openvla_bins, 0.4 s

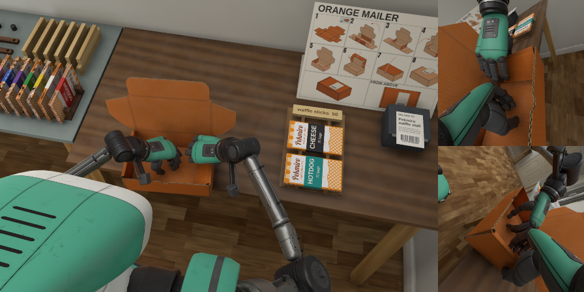R -33 38 1253, 6 12 99, -99 -8 7, 39, tips 14 21 124, 21 73 125, 4 77 125, -12 75 122, -28 77 109. L -148 65 1264, 0 51 86, -86 44 -26, 19, tips 15 -30 124, 21 -63 126, 4 -64 125, -12 -64 121, -27 -67 109. Base. Camera 1890, -1 -52 -85

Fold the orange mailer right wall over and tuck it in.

133 133 137 129 133 128 32 129 136 126 128 122 127 128 124 127 128 124 128 128 124 128 128 128 128 128 128 128 53 128 128 128 128 127 128 128 128 128 128 128 128 128 128 128 128 128 128
